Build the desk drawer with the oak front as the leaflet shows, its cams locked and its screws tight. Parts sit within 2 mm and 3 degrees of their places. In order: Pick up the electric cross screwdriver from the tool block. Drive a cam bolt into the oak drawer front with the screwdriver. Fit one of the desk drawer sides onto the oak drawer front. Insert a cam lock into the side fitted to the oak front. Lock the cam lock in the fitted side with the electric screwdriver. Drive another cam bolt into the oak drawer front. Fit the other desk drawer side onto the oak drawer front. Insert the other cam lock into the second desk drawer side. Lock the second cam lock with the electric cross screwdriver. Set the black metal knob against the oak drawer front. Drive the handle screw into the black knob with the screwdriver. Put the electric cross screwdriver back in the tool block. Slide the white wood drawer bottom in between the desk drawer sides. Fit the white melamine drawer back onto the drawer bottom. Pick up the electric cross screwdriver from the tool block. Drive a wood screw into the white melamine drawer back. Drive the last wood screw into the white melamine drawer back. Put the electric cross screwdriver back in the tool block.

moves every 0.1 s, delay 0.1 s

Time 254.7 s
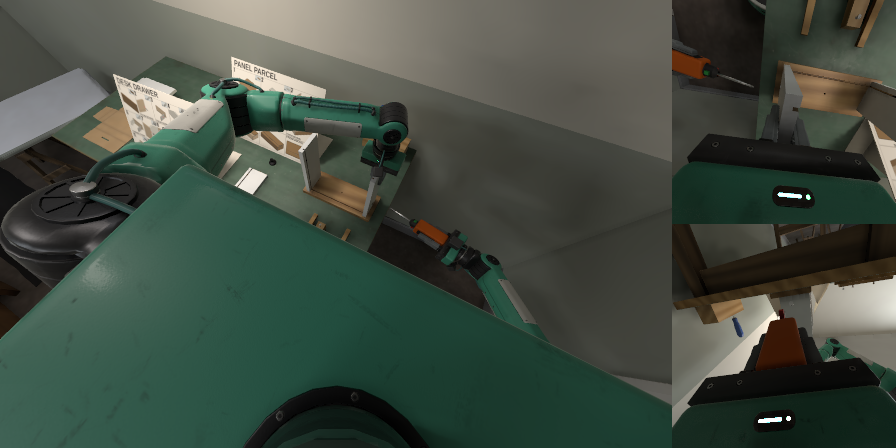C565 R575678332424505564436500424042e612634212 L531647359499600500411499546015e438586362 E528565

hold
hold
hold
L505498511501493500500
L511498523500485500500
L513498528500481500500
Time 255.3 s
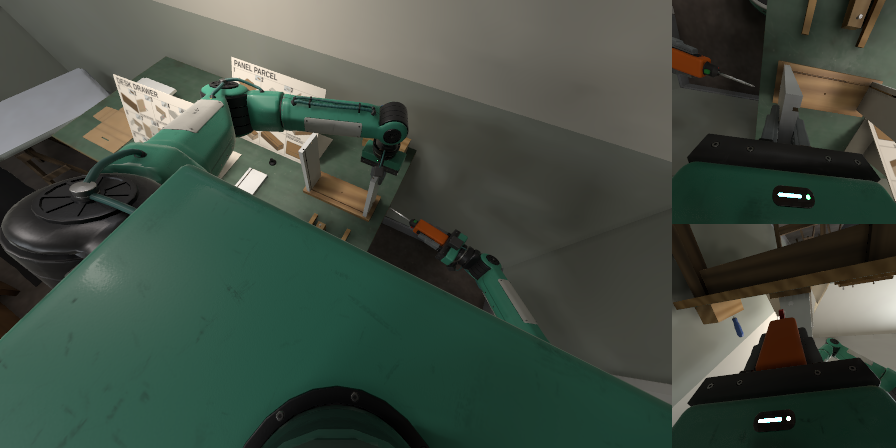C565 R575678332424505564436500424042e612634213 L531647360499600500410499543015e439586362 E528565

R500499500 L511498527501481500500
L508498526500481500500
L507498525500482500500
L506498524500482500500
L504498525500482500500
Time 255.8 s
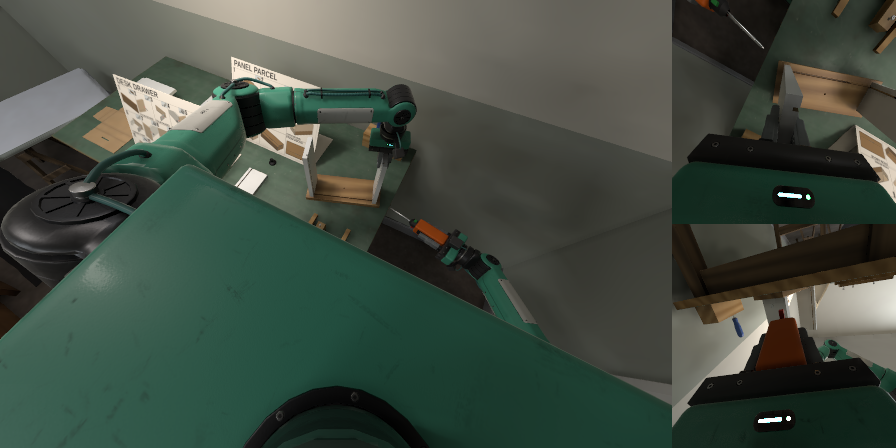C565 R575678332424505564436500424042e611634212 L537647375499600499400499509015e445586362 E528565

L502498525500482500500
L501498524500481500500
L499498523500481500500
L498498523500481500500
L496498523500481500500
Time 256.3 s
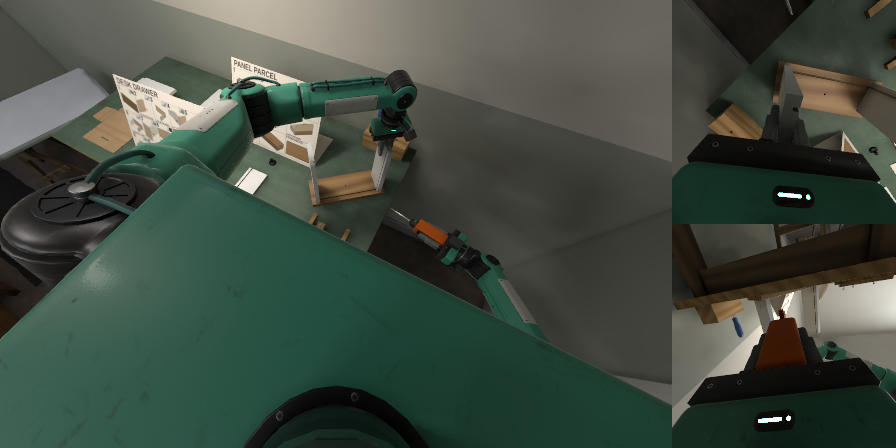C565 R575678332424505564436500424042e611634212 L539647389500600499403500475015e449586362 E528565

L495498522500481500500e506496501
L493498521500481500500
L492498520500481500500
L490498519500482500500
L489498518500482500500
